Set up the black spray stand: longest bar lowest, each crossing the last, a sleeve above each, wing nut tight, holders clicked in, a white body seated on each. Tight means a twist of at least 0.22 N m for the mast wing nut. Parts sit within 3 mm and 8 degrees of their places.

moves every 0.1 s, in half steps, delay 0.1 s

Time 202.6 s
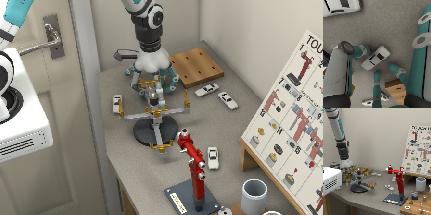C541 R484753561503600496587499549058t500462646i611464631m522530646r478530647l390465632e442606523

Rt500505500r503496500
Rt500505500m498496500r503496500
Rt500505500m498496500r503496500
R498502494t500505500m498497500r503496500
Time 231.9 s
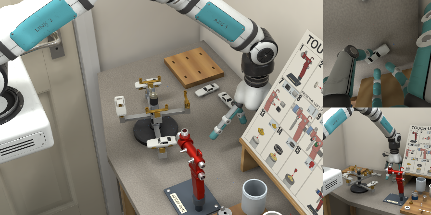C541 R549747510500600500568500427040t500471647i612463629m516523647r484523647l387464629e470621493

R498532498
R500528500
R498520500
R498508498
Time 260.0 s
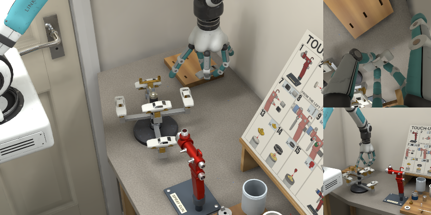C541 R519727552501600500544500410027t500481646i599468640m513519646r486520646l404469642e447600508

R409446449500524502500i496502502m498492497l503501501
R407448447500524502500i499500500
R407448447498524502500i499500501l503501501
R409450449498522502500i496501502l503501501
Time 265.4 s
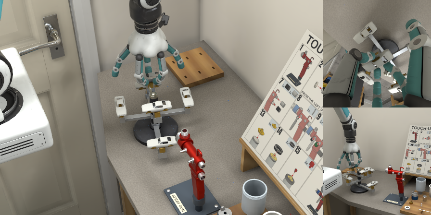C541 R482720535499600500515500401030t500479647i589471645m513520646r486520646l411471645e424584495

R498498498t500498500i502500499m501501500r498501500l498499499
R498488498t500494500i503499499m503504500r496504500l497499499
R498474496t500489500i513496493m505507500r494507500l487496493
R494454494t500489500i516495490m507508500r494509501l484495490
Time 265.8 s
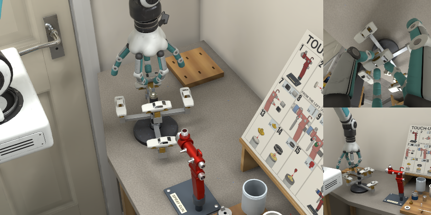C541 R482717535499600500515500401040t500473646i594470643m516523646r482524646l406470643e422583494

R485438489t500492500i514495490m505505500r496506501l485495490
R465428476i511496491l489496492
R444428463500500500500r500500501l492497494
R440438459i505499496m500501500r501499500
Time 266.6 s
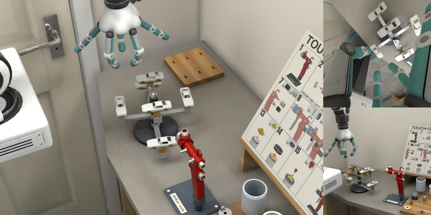C541 R466695525500600500515500401054t500465646i613463629m521529646r479528647l389464631e395577477

hold
hold
hold
hold
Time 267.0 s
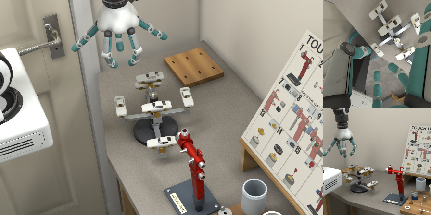C541 R466695525500600500515500401054t500465646i613463629m521529646r479528647l388464630e395577477

hold
hold
hold
hold
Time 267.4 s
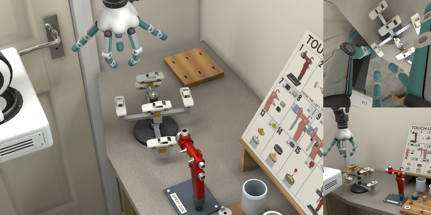C541 R466695525500600500515500401054t500465646i613463629m521529646r479528647l388464630e395577477

hold
hold
hold
hold
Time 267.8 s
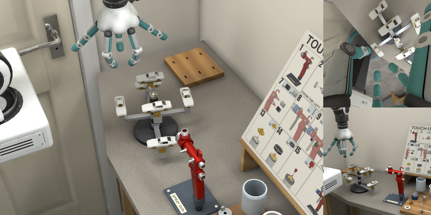C541 R466695525500600500515500401054t500465646i613463629m521529646r479528647l388464630e395577477

done
